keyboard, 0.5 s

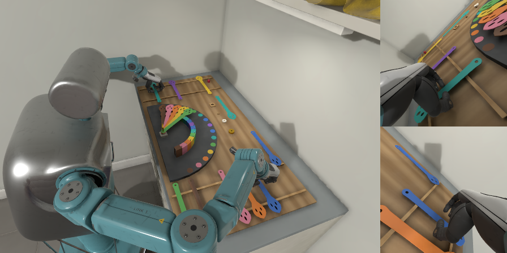R 271 683 445, 0 100 0, 95 0 31, 13, tips 18 27 107, 17 67 108, 6 43 74. L -197 701 1077, 0 100 0, -95 0 -32, 6, tips 17 -31 106, 18 -61 108, 6 -43 73. Base. Camera 719, 1 67 74, 100 -1 0

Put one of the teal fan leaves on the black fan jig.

R> x1 L> d23 r63 s43 e10 x1 middle 0 1 -1
